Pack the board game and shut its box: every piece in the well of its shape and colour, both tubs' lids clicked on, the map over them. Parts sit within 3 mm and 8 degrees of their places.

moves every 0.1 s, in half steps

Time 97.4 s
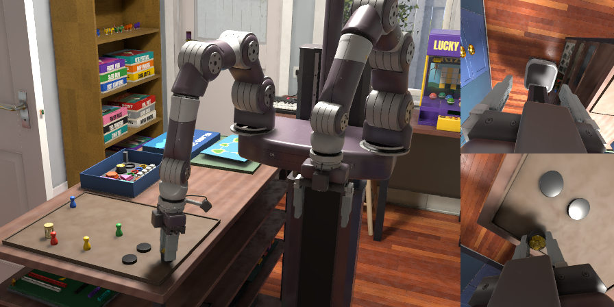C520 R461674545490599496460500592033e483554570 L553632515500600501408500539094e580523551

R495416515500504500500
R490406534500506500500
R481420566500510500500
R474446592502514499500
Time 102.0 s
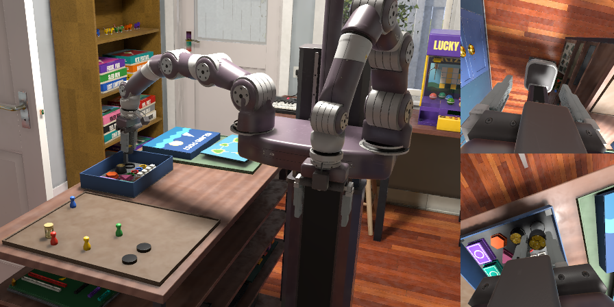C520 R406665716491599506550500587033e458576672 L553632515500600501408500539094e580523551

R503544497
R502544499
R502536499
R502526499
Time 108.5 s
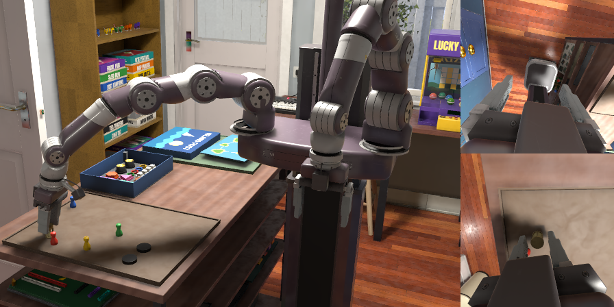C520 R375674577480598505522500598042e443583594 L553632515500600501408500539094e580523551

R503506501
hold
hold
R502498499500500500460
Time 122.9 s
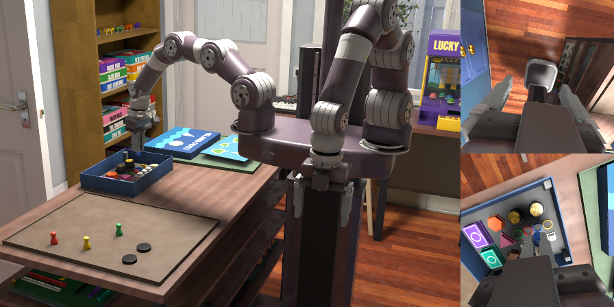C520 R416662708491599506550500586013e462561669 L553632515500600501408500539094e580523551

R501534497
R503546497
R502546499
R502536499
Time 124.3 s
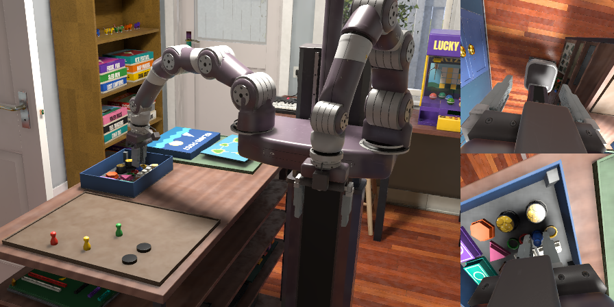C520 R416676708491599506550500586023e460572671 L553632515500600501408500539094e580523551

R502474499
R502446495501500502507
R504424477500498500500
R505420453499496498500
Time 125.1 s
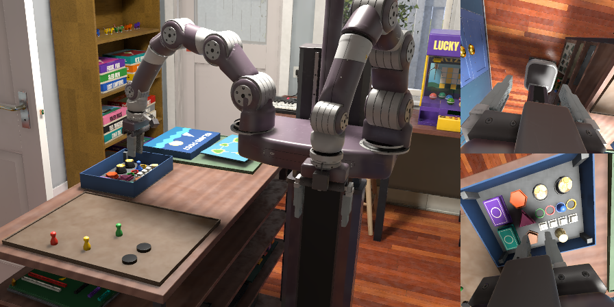C520 R417658684491599505544500590030e461550658 L553632515500600500408500539094e580523551

R509500382496488495500
R509500382499488496500
R511500382499488496500
R512500383497490497500
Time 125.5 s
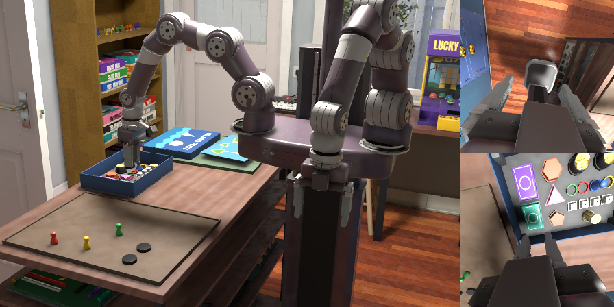C520 R418658660493600504536499593030e460544645 L553632515500600500408500539094e580523551

R510500384497490497500
R510500384497488497500
R507500383497488497500
R510500384497488497500
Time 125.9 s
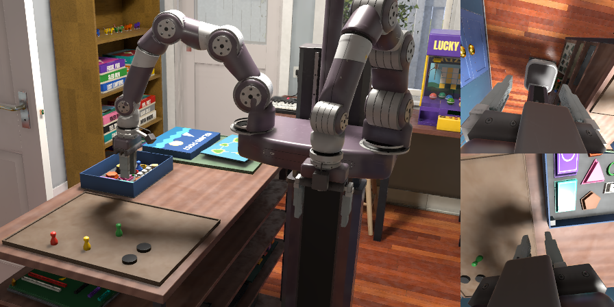C520 R420658636495600502529499596030e458542631 L553632515500600500408500539094e580523551

R510500384499488496500
R510500384499490496500
R510500384497490497500
R510502384497488497500
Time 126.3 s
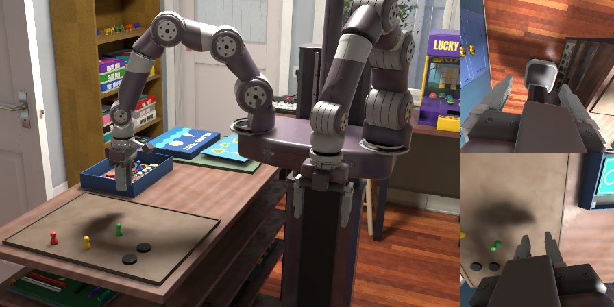C520 R421659612497600501522499598030e458541617 L553632515500600501408500539094e580523551

R508504385497488499500
R508506385497490499500
R509514387497490497500
R509526393499490496500
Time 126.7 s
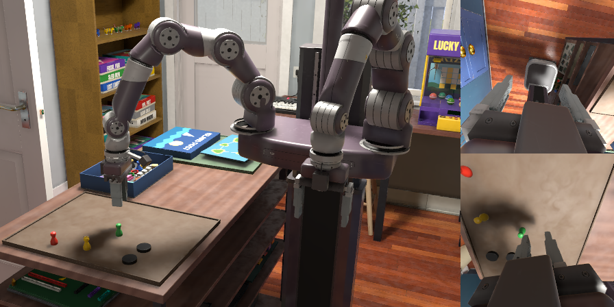C520 R422661589499600501514499599030e459544602 L553632515500600501408500539094e580523551

R507538422499492498500
R507542452497494499500
R504528479
hold
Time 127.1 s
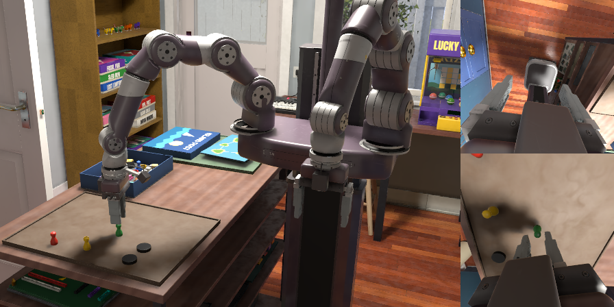C520 R423668580500600500511500599030e457551594 L553632515500600501408500539094e580523551

hold
hold
hold
hold
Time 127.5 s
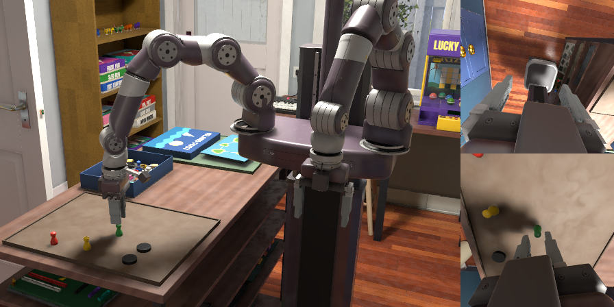C520 R423668580499600500511500599030e457551594 L553632515500600501408500539094e580523551

R500514500
R501528502
R503532501
R504524500
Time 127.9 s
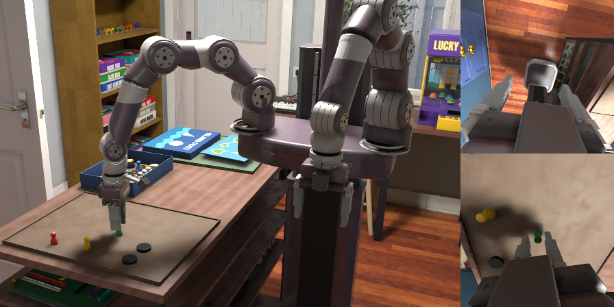C520 R423674580500600500511500599030e455555594 L553632515500600501408500539094e580523551

R503516501
R503506501
R503502501
hold
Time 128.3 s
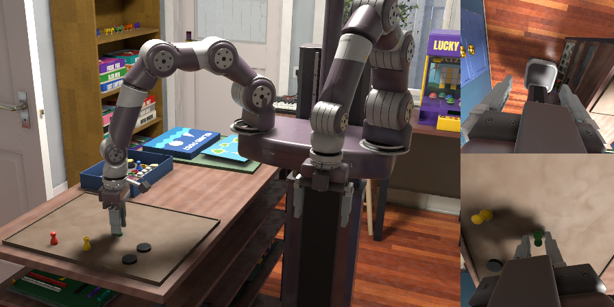C520 R423675580499600500511500599030e455557593 L553632515500600501408500539094e580523551

R503498501
R503496501500500500470
hold
hold
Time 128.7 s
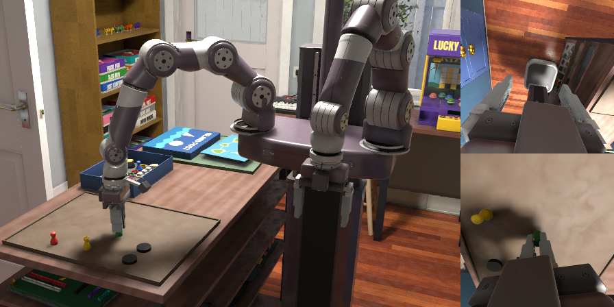C520 R423675580500600500511500599013e455557593 L553632515500600501408500539094e580523551

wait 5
R503498503
hold
hold
hold
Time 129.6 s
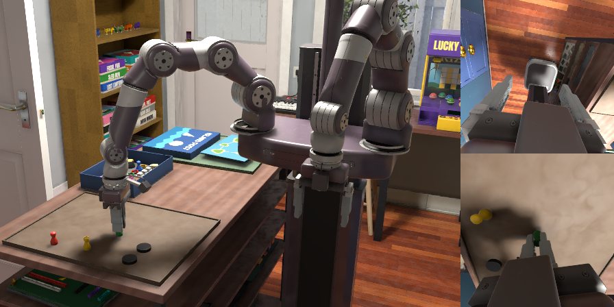C520 R423675580500600500511500599013e455557593 L553632515500600501408500539094e580523551

R503472501
R501444504
R500416515
R501406534500502500500
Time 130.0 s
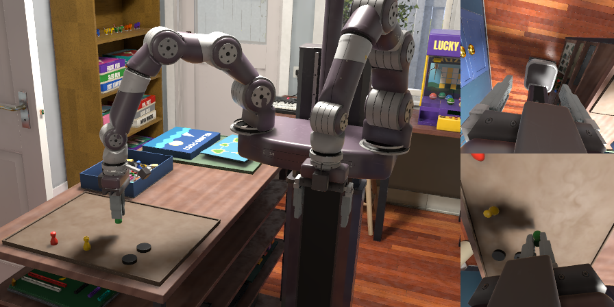C520 R423663582499600499511501599013e458549595 L553632515500600501408500539094e580523551

R496420564
R493446591502504499500
R490472610
R488488617502504499500
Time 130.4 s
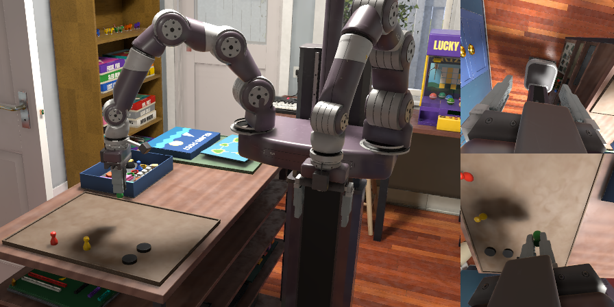C520 R421654601499600499513501599013e460539607 L553632515500600501408500539094e580523551

R489496618502504499500
R491500618502504499500
R491500618502504499500
R491500618503504501500
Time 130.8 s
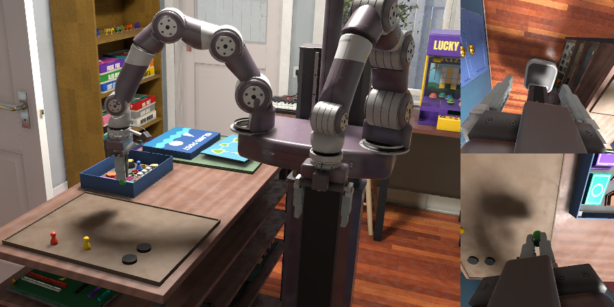C520 R418654625500600500516500599013e459539621 L553632515500600501408500539094e580523551

R489498618501504502500
R488498617501504502500
R491500618502504499500
R489500618502504499500
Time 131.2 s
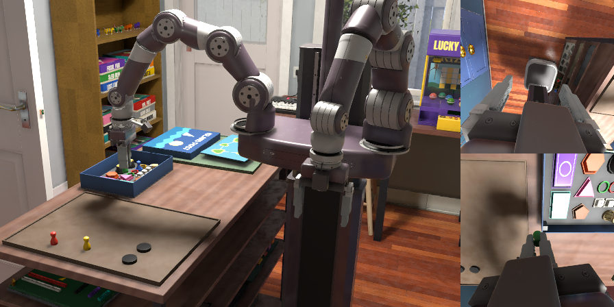C520 R416654648500600499519501598013e458542635 L553632515500600501408500539094e580523551

R489500618503504501500
R489502618503504501500
R489502618503504501500
R491506618503504501500
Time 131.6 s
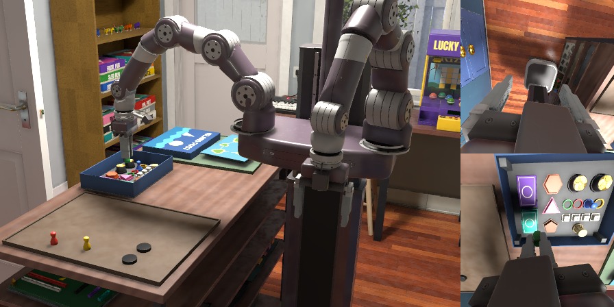C520 R413654672500600500522500598013e458547649 L553632515500600501408500539094e580523551

R490514616503504501500
R490522610502504499500
R493532585
R496538555503502501500
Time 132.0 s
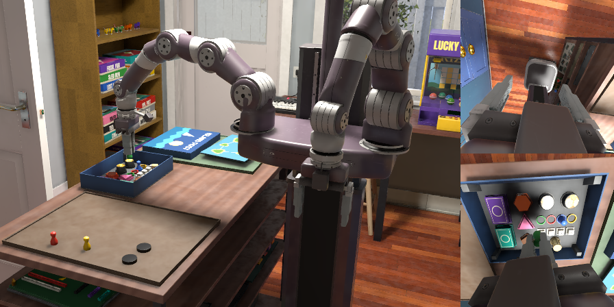C520 R411660692500600500524500597013e457558661 L553632515500600501408500539094e580523551

R500526526
R501510508
hold
hold
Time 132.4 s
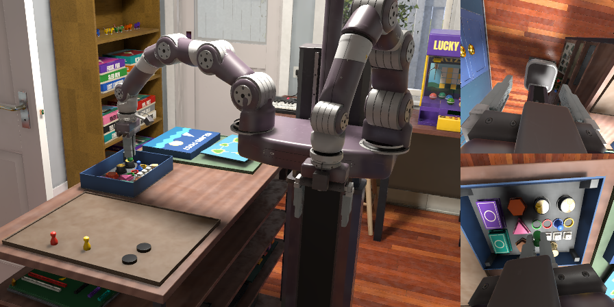C520 R411662694500600501524499597013e456562662 L553632515500600501408500539094e580523551

R502516499
R502534499
R502546499
R502546499
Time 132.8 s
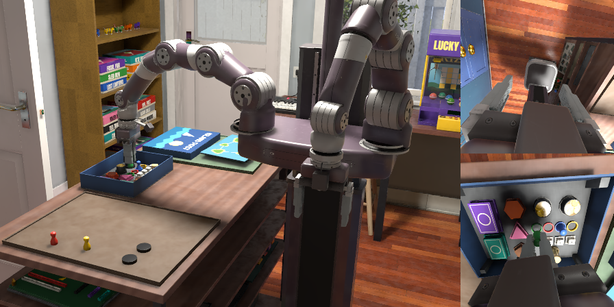C520 R411669694500600501524499597013e455566663 L553632515500600501408500539094e580523551

R502538499
R502526499
R502514499
R502510499
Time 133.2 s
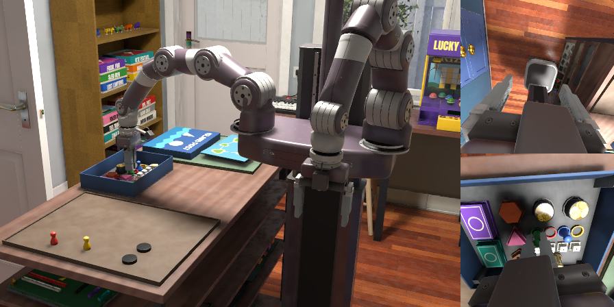C520 R411675694500600501524499597013e454572664 L553632515500600501408500539094e580523551

R502508499
R503508501500500500510
R503506501
hold
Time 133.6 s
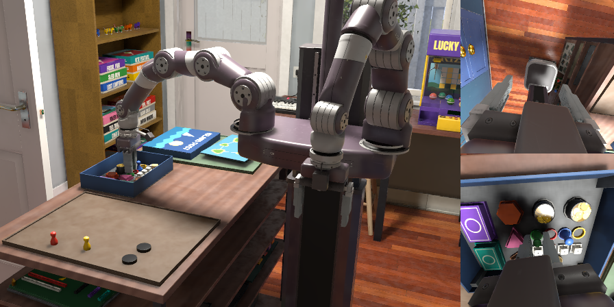C520 R411677694500600501524499597023e454573664 L553632515500600501408500539094e580523551

hold
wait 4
R501498497
hold
hold
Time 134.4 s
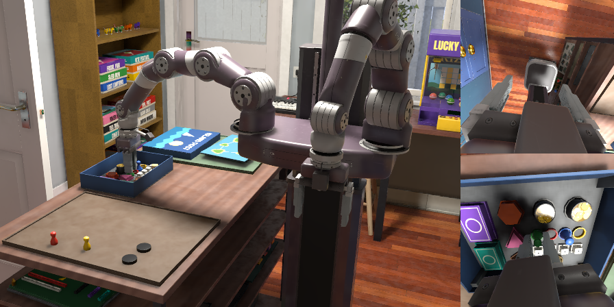C520 R411676694500600501524499597023e454573664 L553632515500600501408500539094e580523551

hold
R502472499
R501444497500500500507
R496420478500498500500
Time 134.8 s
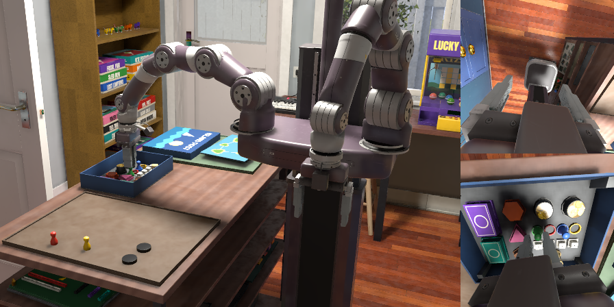C520 R411669694500600501524499597030e455569663 L553632515500600500408500539094e580523551

R492418454499494503500
R484436422499488503500
R479464399500486500500
R474484387500484500500
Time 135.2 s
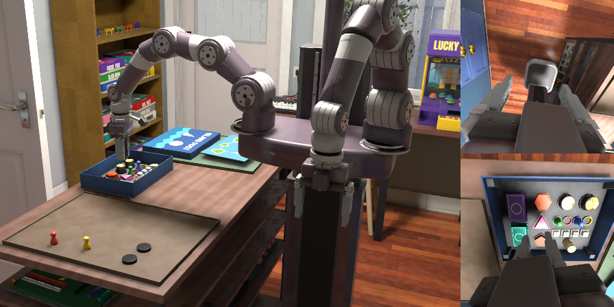C520 R407658677498600501516499599030e455556654 L553632515500600500408500539094e580523551

R476494385499484503500
R476498385499484503500
R476498385499482503500
R476498385499482503500
